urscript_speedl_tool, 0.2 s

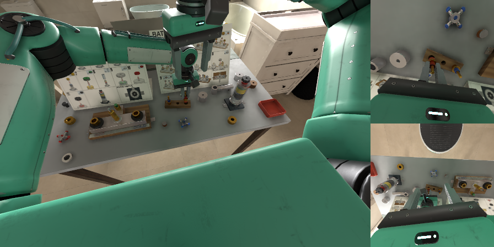R 16 199 291, 0 100 -1, -90 0 -43, 65. L 1 450 449, 0 100 1, -97 1 -24, 15. Base. Camera 527, 0 85 53, 100 0 0

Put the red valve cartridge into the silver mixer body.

speedl(in_tool([0.032, -0.125, -0.048, -0.01, -0.01, -0.68]), a=5) # right
rq_move(104) # right
speedl(in_tool([0.010, 0.080, -0.203, 0.00, 0.00, 0.00]), a=5) # left
rq_move(255) # left
set_base([0.000, 0.000, 0.00])
